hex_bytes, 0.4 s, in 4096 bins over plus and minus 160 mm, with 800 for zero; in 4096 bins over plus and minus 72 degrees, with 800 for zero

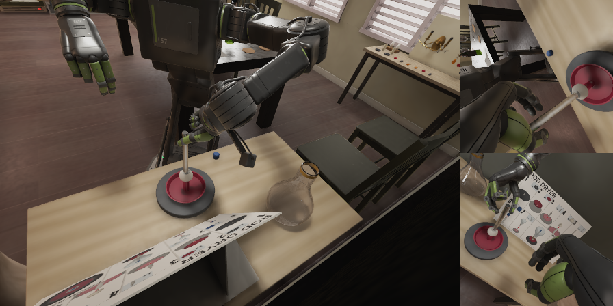R -261 291 471, -1 100 0, 54 1 -84, 19, tips 15 30 124, 24 64 125, 6 64 125, -10 40 66, -21 39 59. L -59 382 403, -74 67 8, -42 -37 -82, 30, tips 15 -25 124, 24 -70 125, 6 -69 125, -10 -40 66, -21 -39 60. Base. Camera 1379, 10 71 70, 99 -13 0

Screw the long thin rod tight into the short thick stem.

800800800800800800CAF8008008008008008008008008008008008008008008007C981C7D48D0939904B1B800800800800800800800800800800800800800800800800800800
